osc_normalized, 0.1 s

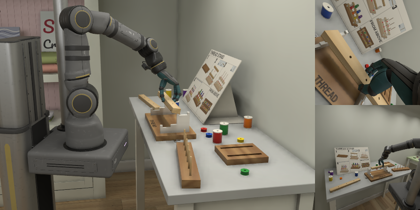R 329 218 121, -8 -28 -96, 95 28 -16, 25, tips 13 21 104, 20 59 106, 5 60 104. Base. Camera 455 -1139 465, -12 96 -26, 99 12 0

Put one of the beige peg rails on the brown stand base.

[-0.033, 0.014, -0.066, 0.000, 0.000, 0.000, 0.75, 0.000, 0.000, 0.000, 0.000, 0.000, 0.000, 0.000, 0.000, 0.000, 0.000, 0.000, 0.000]
